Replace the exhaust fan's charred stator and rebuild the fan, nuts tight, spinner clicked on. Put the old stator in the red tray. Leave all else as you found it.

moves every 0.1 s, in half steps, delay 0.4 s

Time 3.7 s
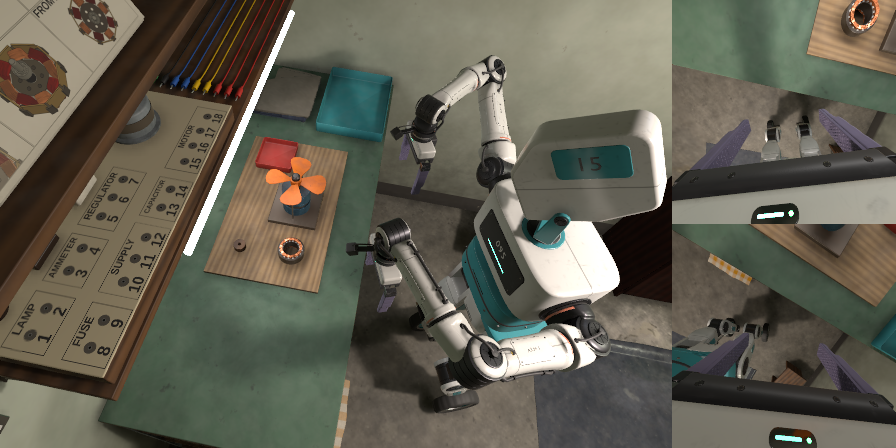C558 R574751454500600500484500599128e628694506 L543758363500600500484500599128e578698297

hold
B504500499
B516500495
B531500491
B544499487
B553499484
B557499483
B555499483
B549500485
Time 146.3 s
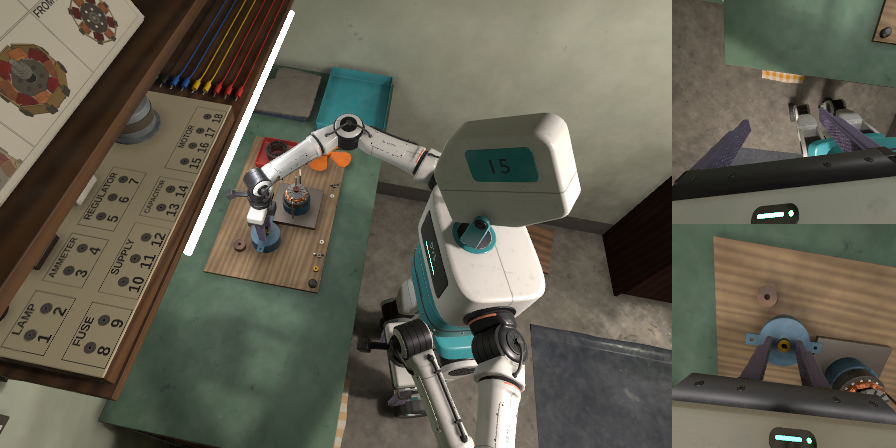C558 R460800429500600500519500598044e524719466 L546758306500600500492500600128e575708239

R500500500500500500460
R500500500500500500460
hold
R500500500500500500462
hold
R500492500
R500480500
R501460502
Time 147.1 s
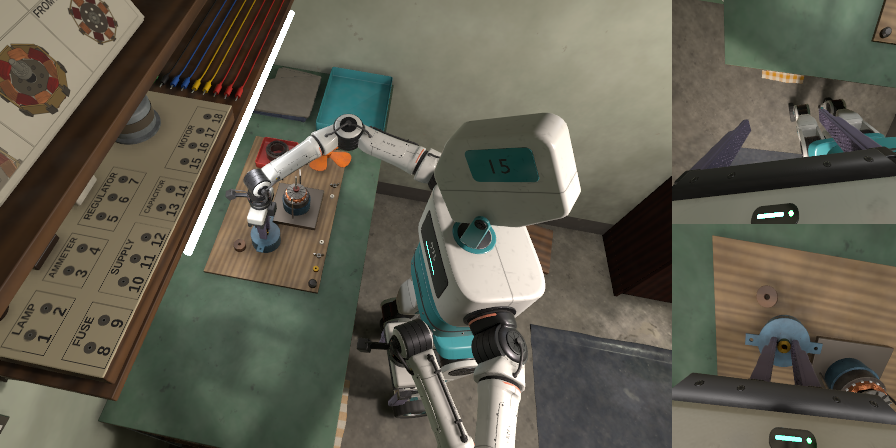C558 R460800429500600500519500598023e524719466 L547758306500600500492500600128e575708239

R504438502
R509416505e510458510
R519402511e517452517
R529398517e524456527
R537400524e529456530
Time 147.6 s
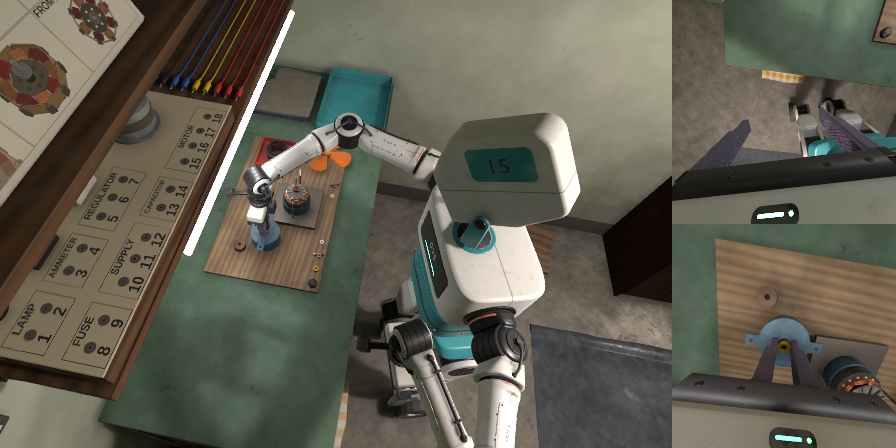C558 R461794429500600500519500598023e525715467 L546758306500600500492500600128e575708239

R545404531
R549408535
R551414541
R553418550
R549428558
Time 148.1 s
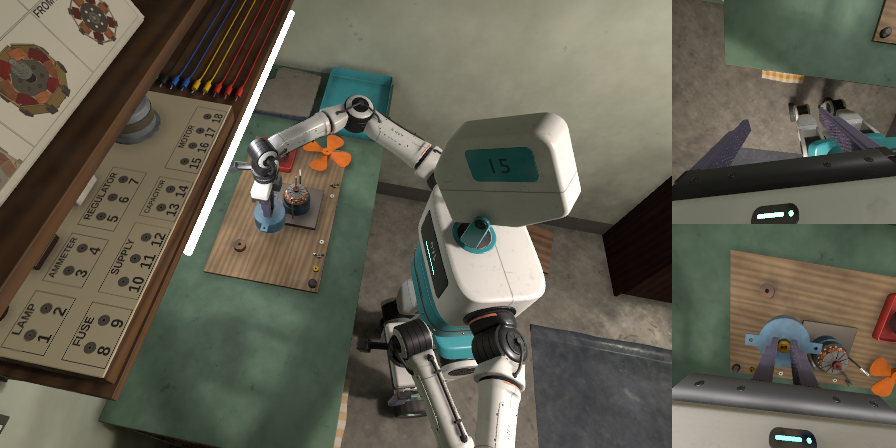C558 R468768434499600500519500598023e533703475 L546758306500600500492500600128e575708239

R543438566
R532458569
R520480563
R510506554e523506520
R504530543502500499500e519512518
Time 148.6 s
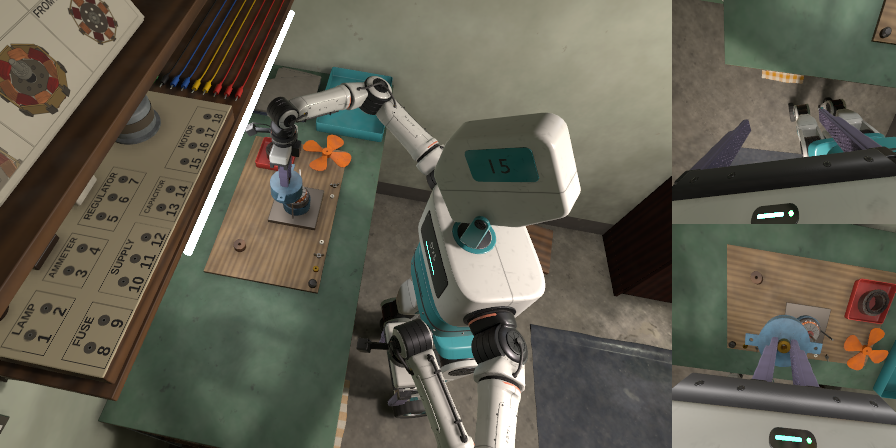C558 R481746447499600500519500598023e545698486 L547758306500600500492500600128e575708239

R501548530e514520517
R500560516e510524515
R501562507e507524512
R501558502e508518509
R500548500e506516508
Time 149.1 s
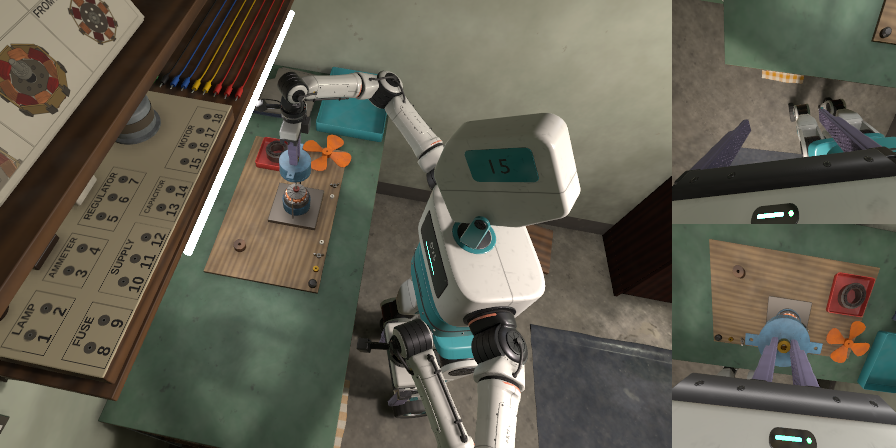C558 R485746462500600500519500598023e551702492 L546758306500600500492500600128e575708239

R500538500
R500524500
R500510500
hold
hold
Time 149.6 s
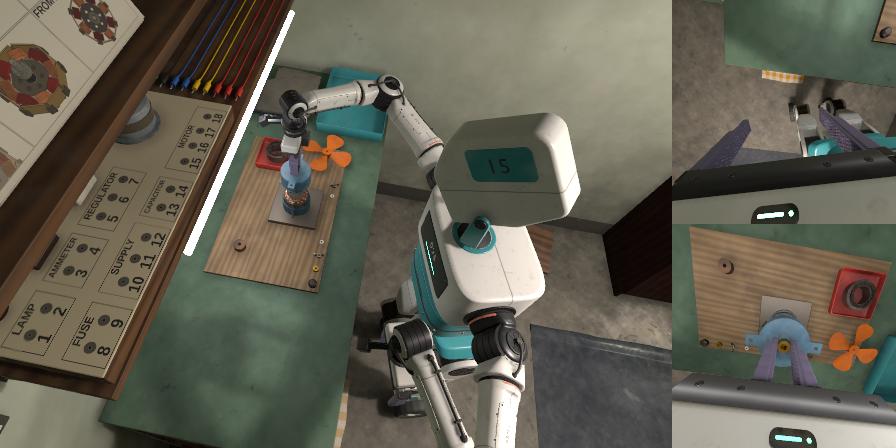C558 R485762464500600500519500598023e552707495 L546758306500600500492500600128e575708239

hold
R502512499
R502528499
R500542500
R500548500
R502540499
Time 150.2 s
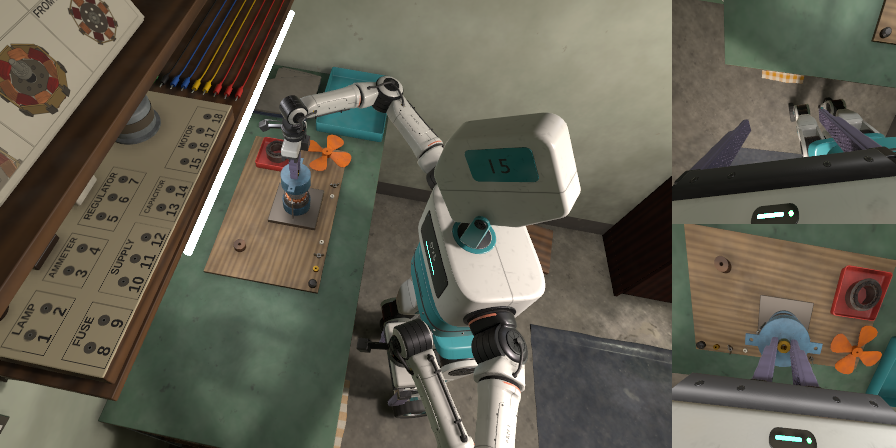C558 R485765464500600500519500598023e553708495 L546758306500600500492500600128e575708239

R502524499
R500510500
hold
hold
hold
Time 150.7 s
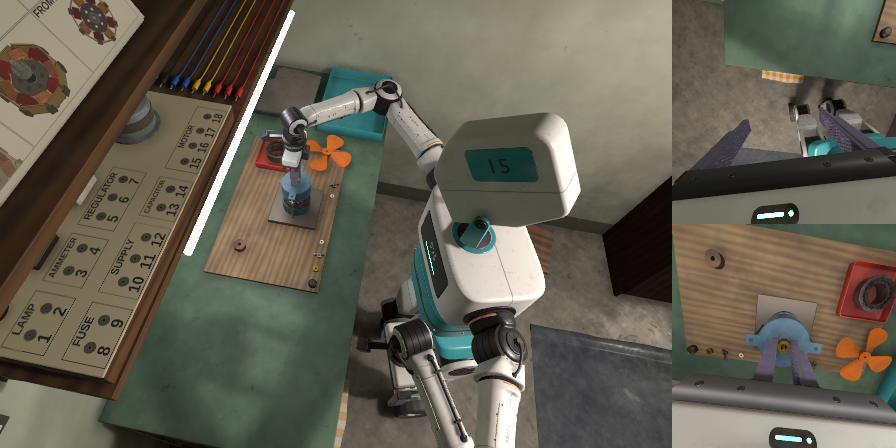C558 R485776464500600500519500598023e553711496 L546758306500600500492500600128e575708239

R500510500
R500522500
R500526500
R500518500
R500510500
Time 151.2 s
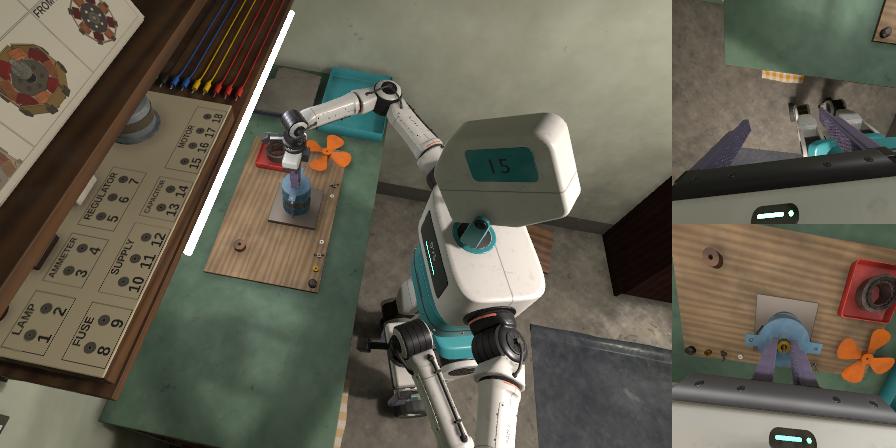C558 R485778464500600500519500598023e553712496 L546758306500600500492500600128e575708239

hold
hold
hold
R500502500500500500521
hold
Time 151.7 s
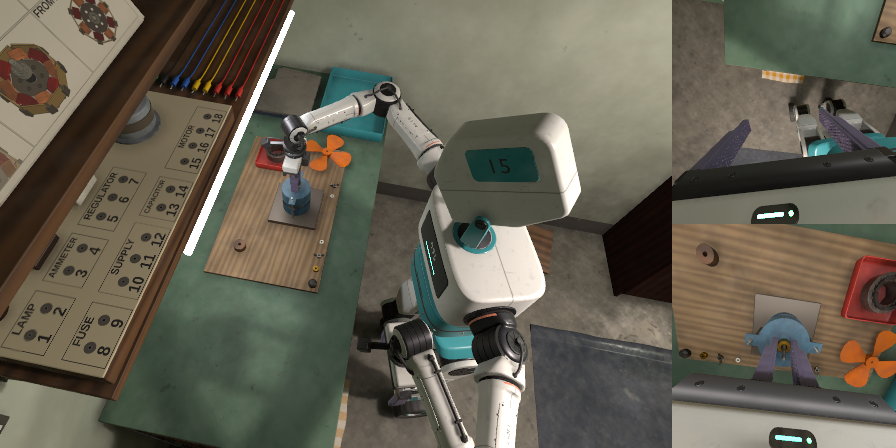C558 R485782464500600500519500598023e553713496 L547758306500600500492500600128e575708239

hold
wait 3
R500490500
R500474500
R500452500
R504430502e503476497
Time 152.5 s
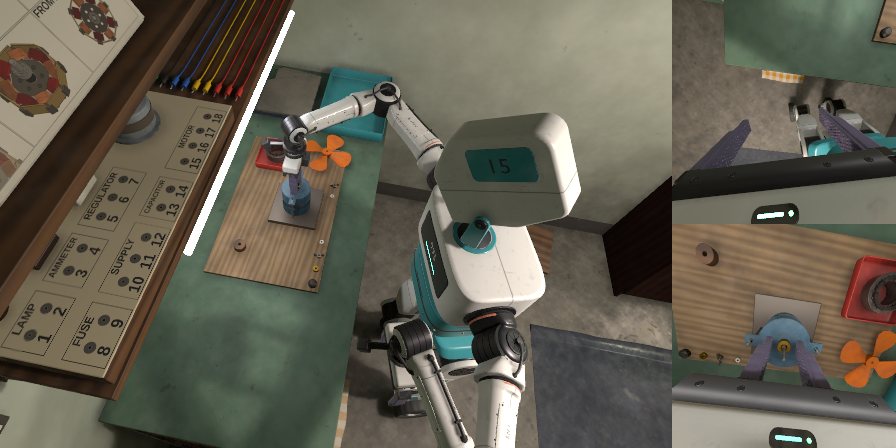C558 R485782464500600500519500598044e553713496 L547758306500600500492500600128e575708239

R511422504e507474499
R521426507e512478503
R530444512
R537468514
R545496518
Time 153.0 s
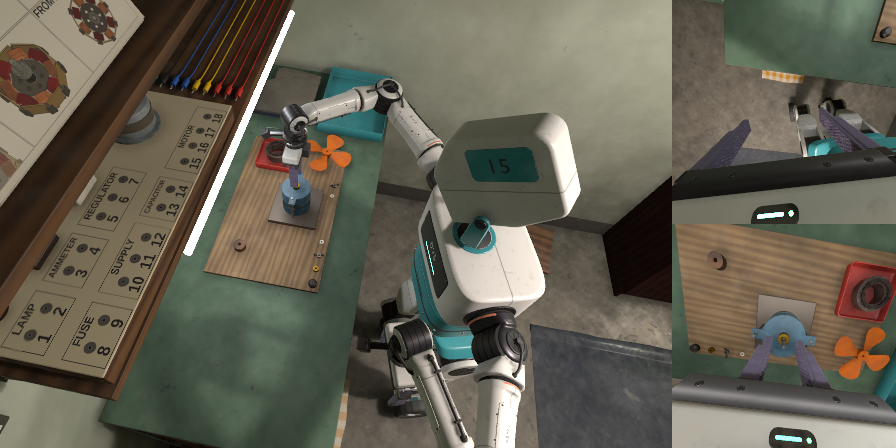C558 R486768464500600500519500598044e554709496 L546758306500600500492500600128e575708239

R556520522
R562546522
R563568524
R557582523
R552588520
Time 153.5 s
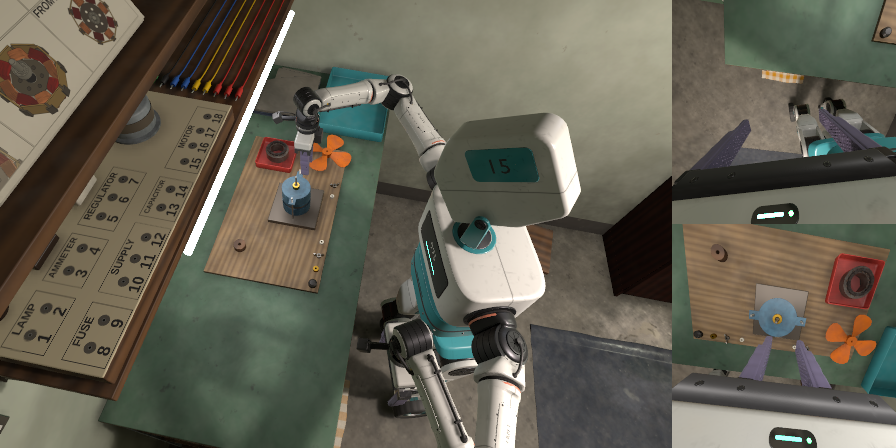C558 R498762468500600500519500598044e563711501 L546758306500600500492500600128e575708239

R545592518
R538596516500498500500
R529594510
R521586507
R512570506
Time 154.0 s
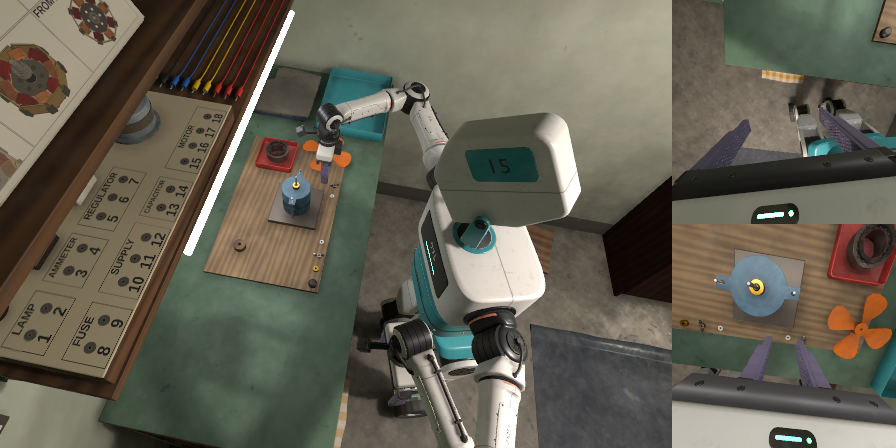C558 R513784474500600500519500598044e580721507 L547758306500600500492500600128e575708239

R505548503
R501528502
hold
hold
R500500500
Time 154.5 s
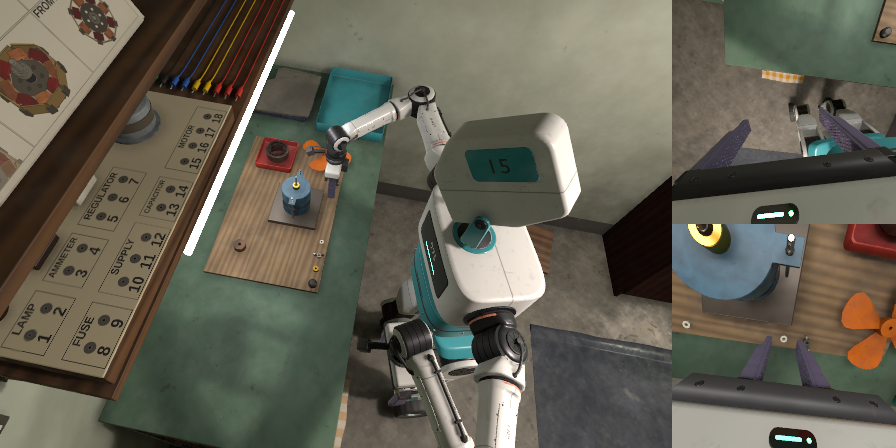C558 R518805477500600500518500598044e585724508 L546758306500600500492500600128e575708239

hold
R500506500500500500488
R502518499
R500524500
R500524500
R500518500
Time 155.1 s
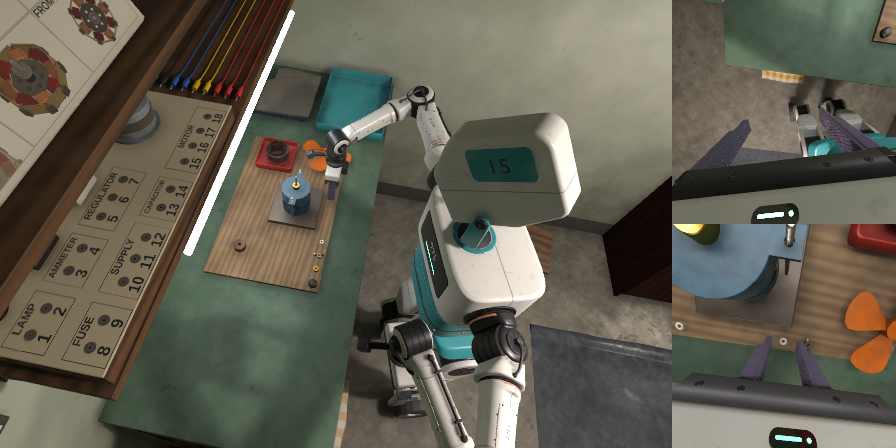C558 R518807477500600500518500598044e584724508 L547758306500600500492500600128e575708239

hold
hold
hold
hold
hold
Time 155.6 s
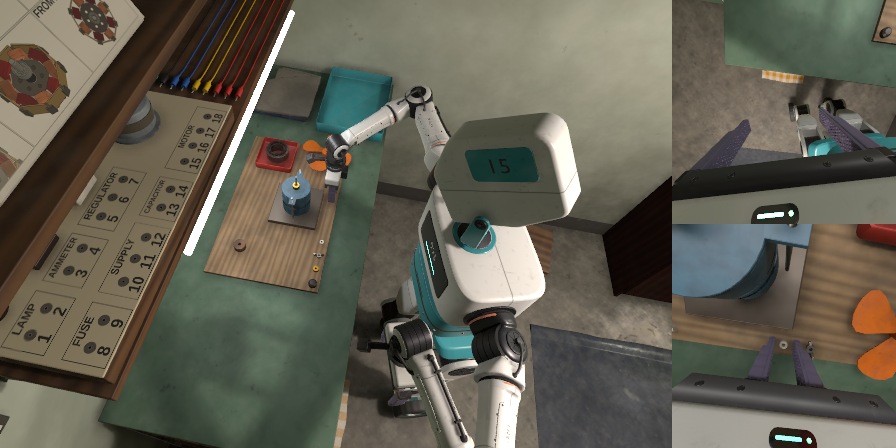C558 R518812476500600500518500598032e583724507 L546758306500600500492500600128e575708239

R500500500500500500468
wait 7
R500494500
R500484500
R499470498
R497454500
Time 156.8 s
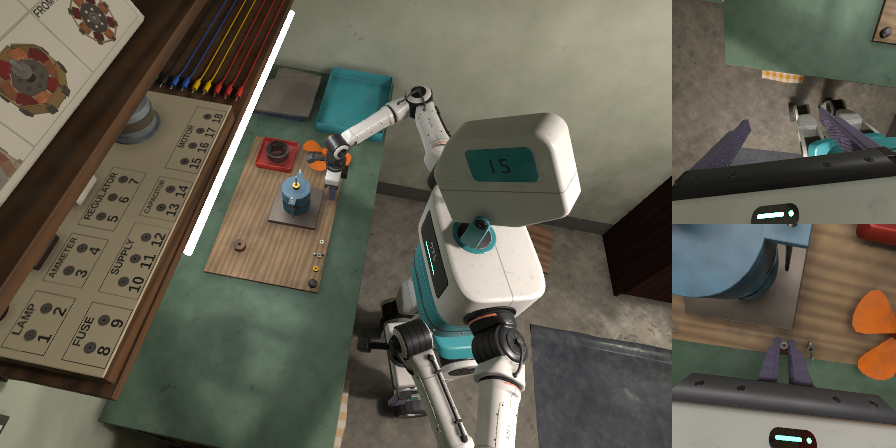C558 R518812476500600500518500598014e583724507 L546758306500600500492500600128e575708239

R493436501
R483422501
R471416503
R457416504
R445424505
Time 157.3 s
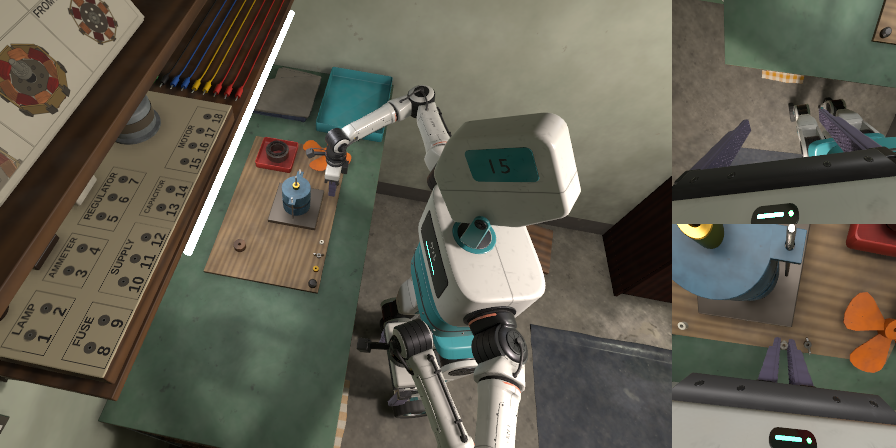C558 R517802476499600500518500598014e585724508 L547758306500600500492500600128e575708239

R435432506e440466486 Le502500499
R428444506
R427456508
R437476504
R450488504
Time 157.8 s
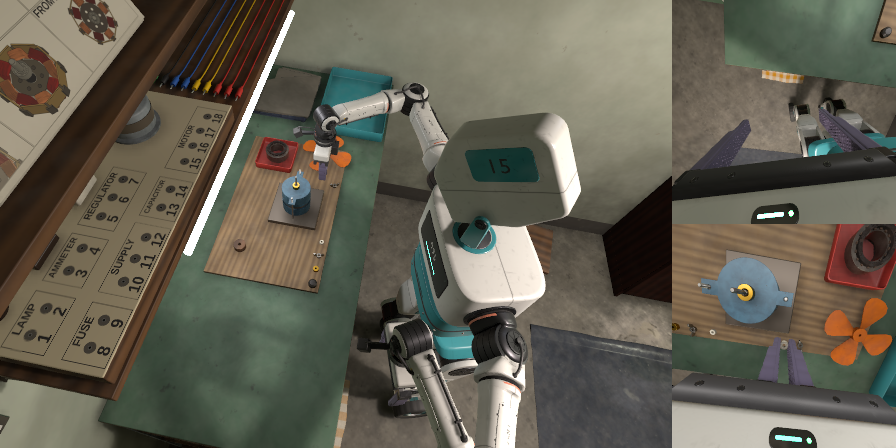C558 R504780477500600500518500598014e574719505 L546758306500600500492500600128e575708239

R467500503
R486510501
R496510501
R498506501
R500504500
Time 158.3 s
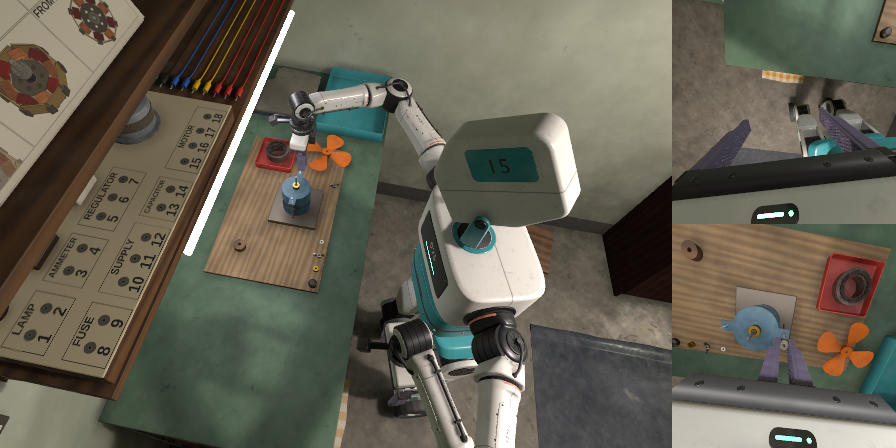C558 R489774479500600500518500598014e560713500 L546758306500600500492500600128e575708239

hold
R500500500
hold
hold
R500506500
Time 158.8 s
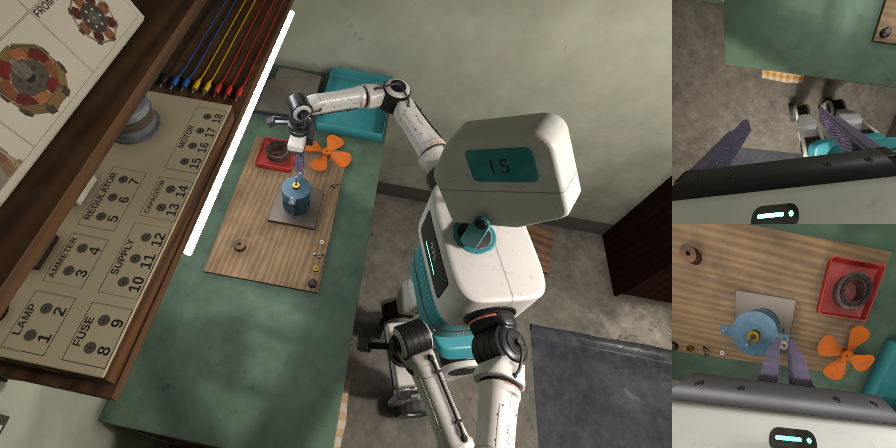C558 R488775479500600500518500598014e560713500 L546758306500600500492500600128e575708239

R500512500
R500514500
R500510500
R500506500
hold
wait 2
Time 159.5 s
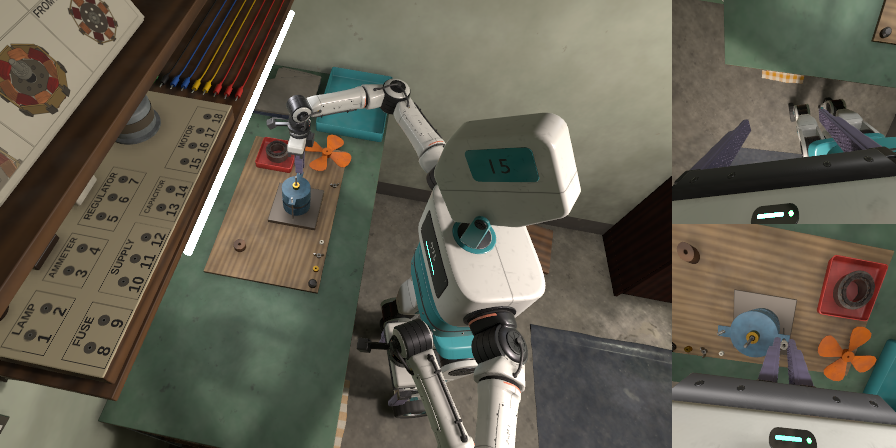C558 R488777479500600500518500598014e560714500 L546758306500600500492500600128e575708239

R500510500
R500520500
R500522500
R500516500
R500508500
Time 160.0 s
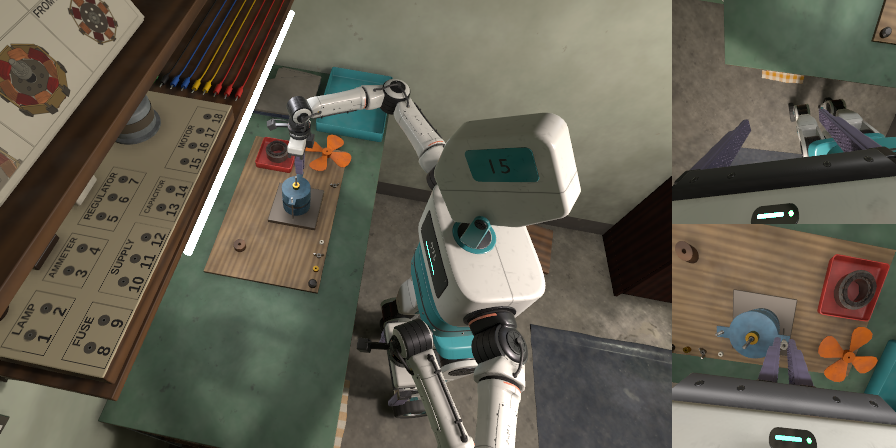C558 R488779479500600500518500598014e560714500 L547758306500600500492500600128e575708239

hold
hold
R500500500500502500518
hold
hold
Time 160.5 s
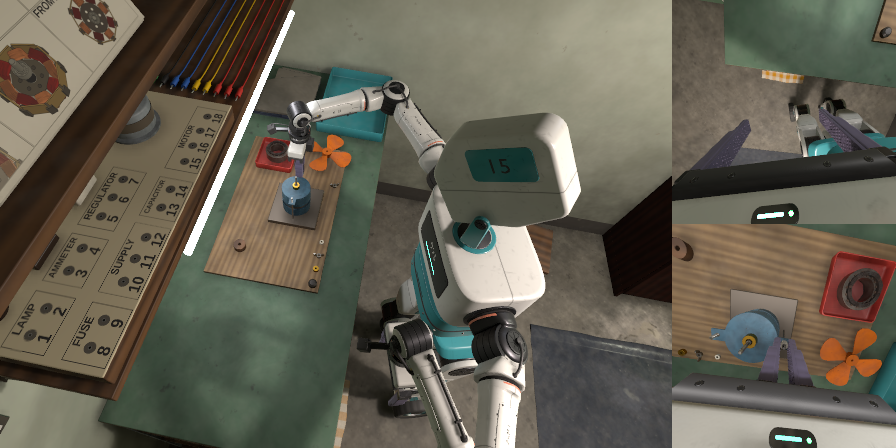C558 R488782479500600500518500598014e560715500 L546758306500600500492500600128e575708239

hold
R500498500
R500482500
R500462497
R502442493e500480497
R506432488e499474496
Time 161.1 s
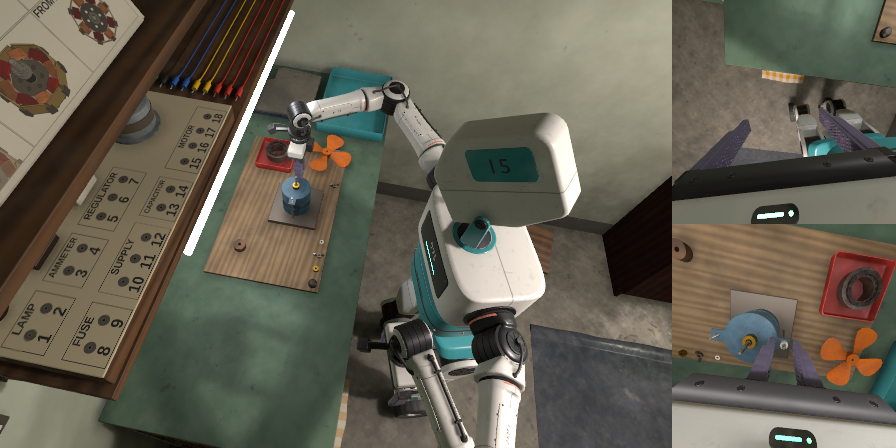C558 R488782479500600500519500598032e560715500 L546758306500600500492500600128e575708239

R508440478
R511456466
R518478452
R522500438
R527524428
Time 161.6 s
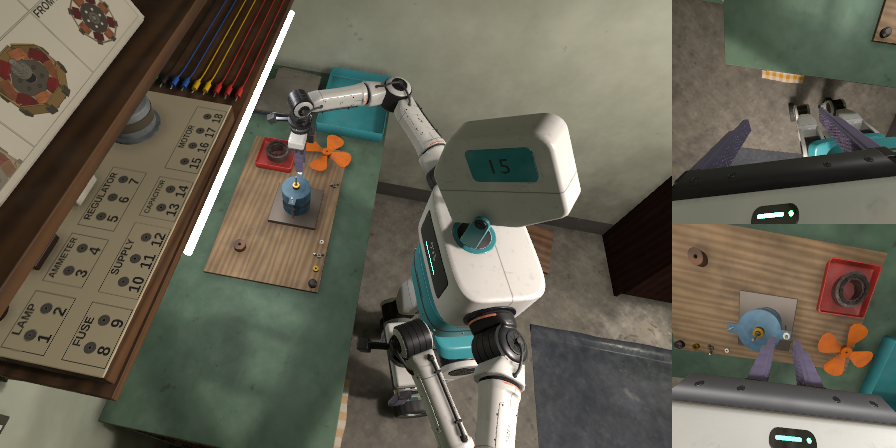C558 R489768476499600500519500598032e560710500 L546758306500600500492500600128e575708239

R530544419
R530558419
R528566423
R527570425e480504491
R527574428e473504486
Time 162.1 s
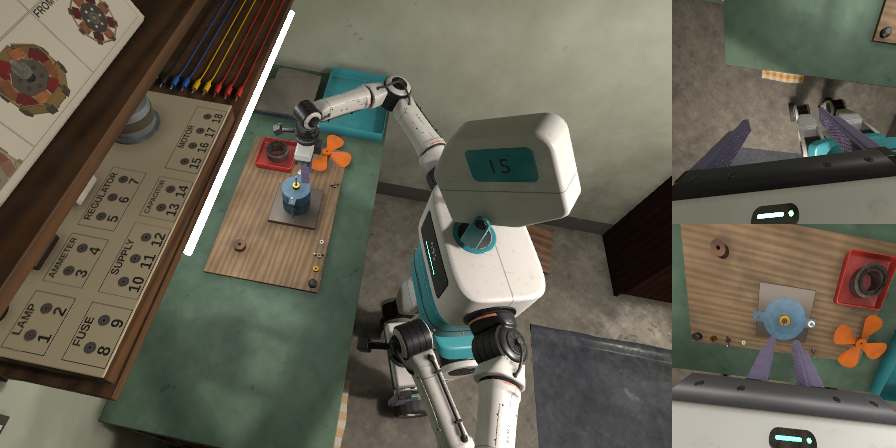C558 R496770458500600501519499598032e559710499 L547758306500600500492500600128e575708239

R525576432e469508484
R526578436
R522574444497498500500
R517566453
R509550470
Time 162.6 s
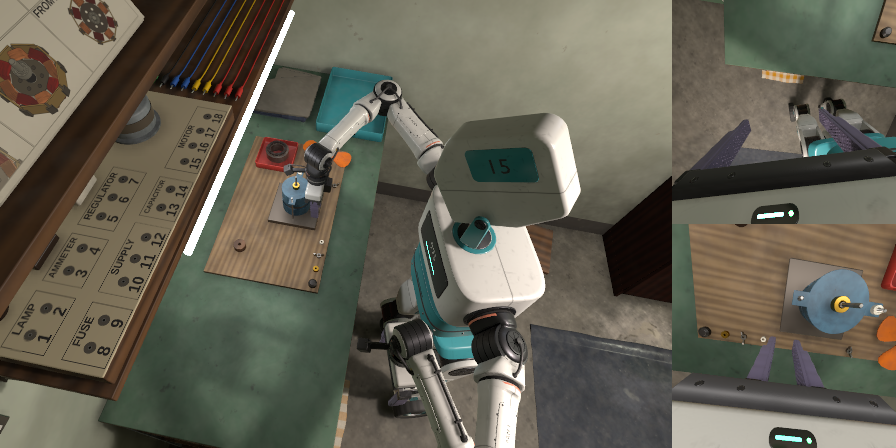C558 R504790438500600501519499598032e551712495 L547758306500600500492500600128e575708239

R505536483
R502518493
R502504499
hold
hold
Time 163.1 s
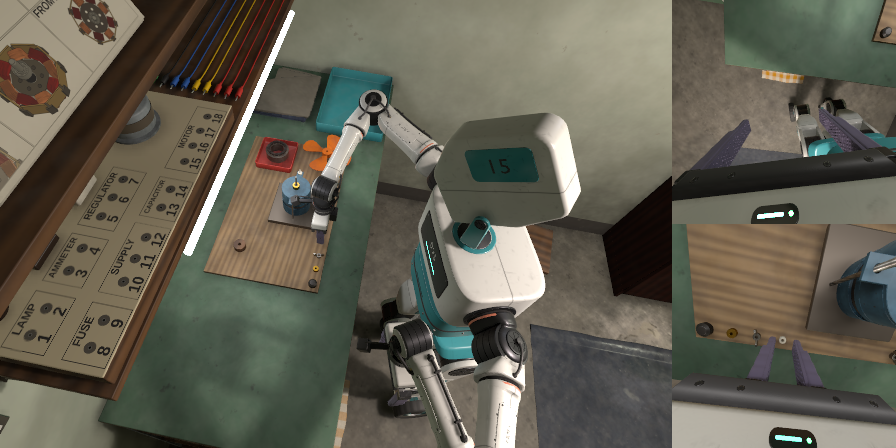C558 R508806427500600500519500598032e543717490 L546758306500600500492500600128e575708239

R500512500
R500524500
R500526500
R498520501
R500512500
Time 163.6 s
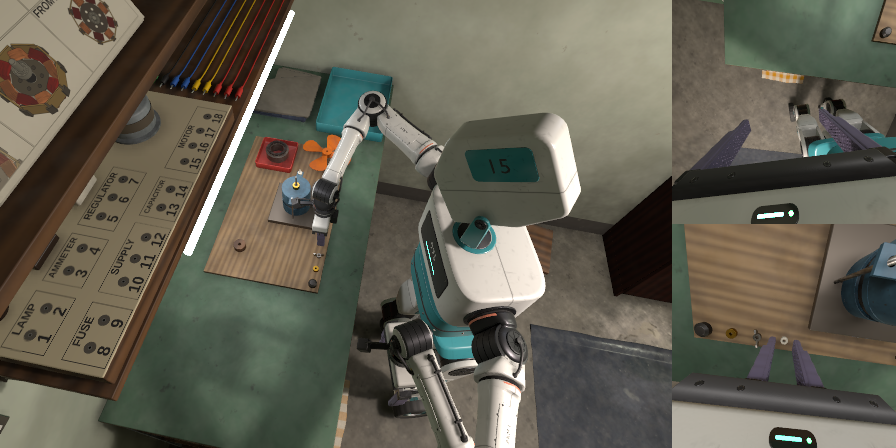C558 R508807427500600500519500598032e543717490 L547758306500600500492500600128e575708239

hold
hold
R500500500
R500500500500500500468
hold
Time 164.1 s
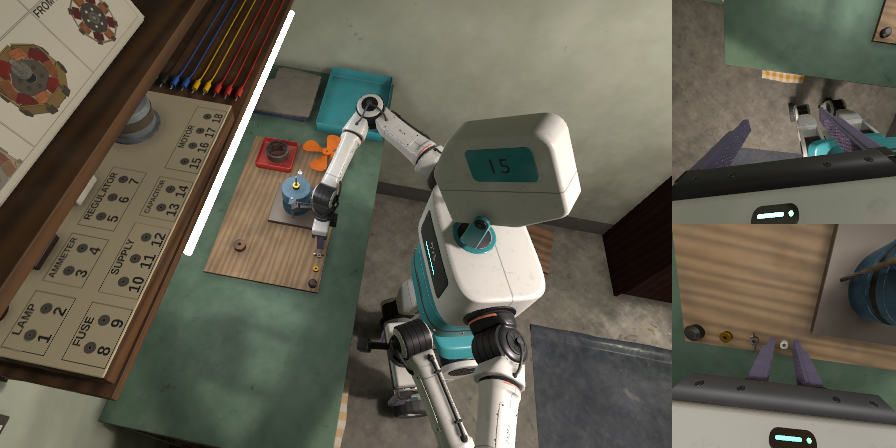C558 R508812427500600500519500598032e542719489 L546758306500600500492500600128e575708239

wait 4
R500498500
R500490500
R498476501
R498458501
R495442504e511474507
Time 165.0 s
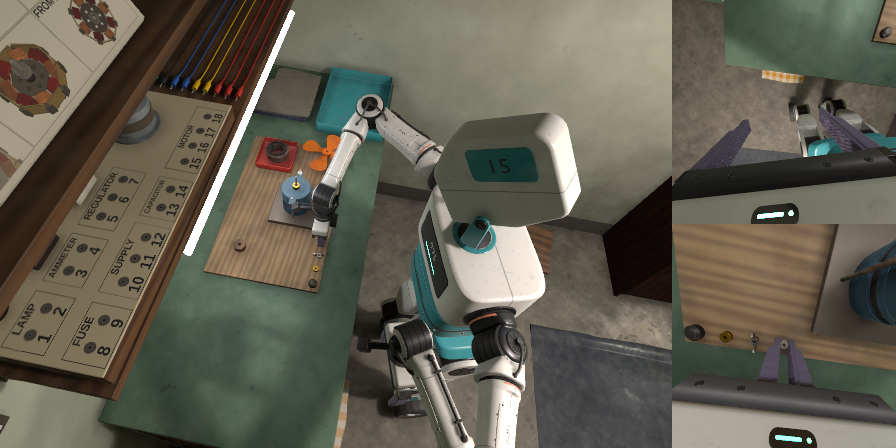C558 R508812427500600500519500598014e542719489 L546758306500600500492500600128e575708239

R489426512e513470507
R479416519e516468507
R467416529
R458420537
R448430544
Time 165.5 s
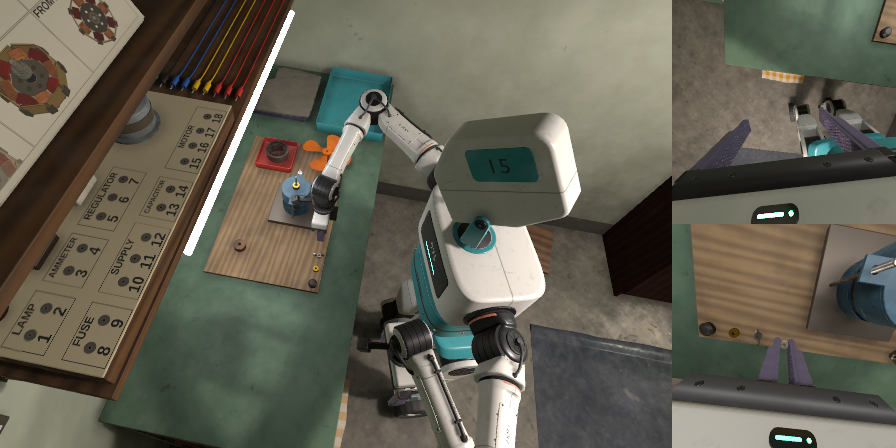C558 R506798428500600500518500598014e545714491 L546758306500600500492500600128e575708239

R442440549
R439454552
R443468551
R451482542
R464494532
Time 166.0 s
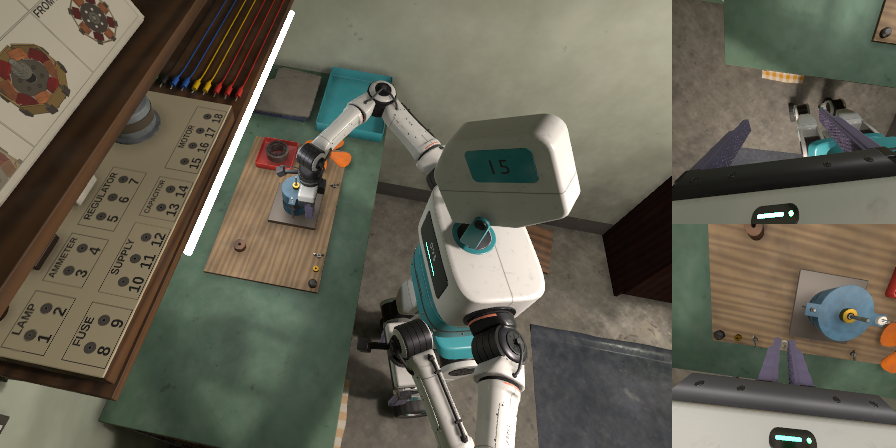C558 R494778439500600499518501598014e548709492 L546758306500600500492500600128e575708239

R481506518
R492512506
R497510503
hold
hold
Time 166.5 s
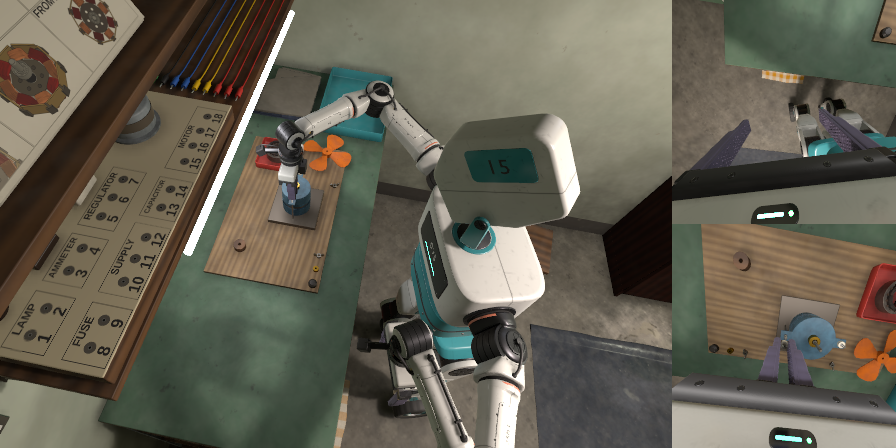C558 R483773448501600499518500598014e545708490 L546758306500600500492500600128e575708239

hold
R499506498
R499512498
R500514500
R502512499
hold
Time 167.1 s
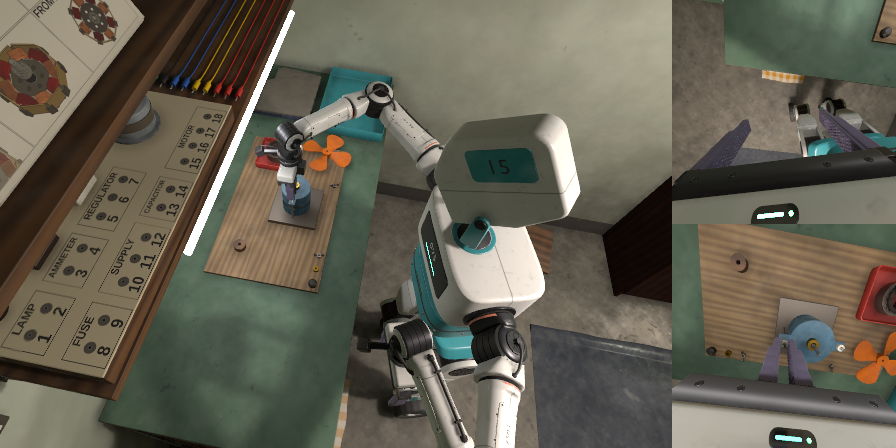C558 R482775449500600500519500598014e545709490 L547758306500600500492500600128e575708239

R500502500
hold
hold
R500510500e500496500
R500520500
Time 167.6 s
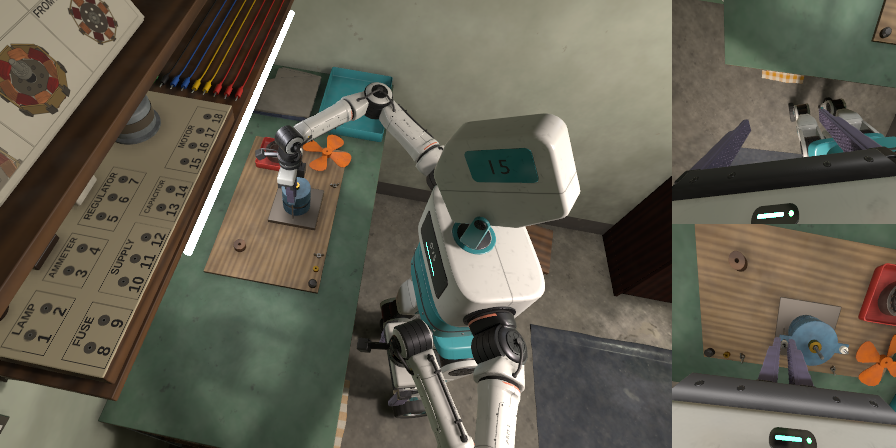C558 R482778449500600500519500598014e545709490 L546758306500600500492500600128e575708239

R500522500
R500518500
hold
hold
hold
R500500500500502500522
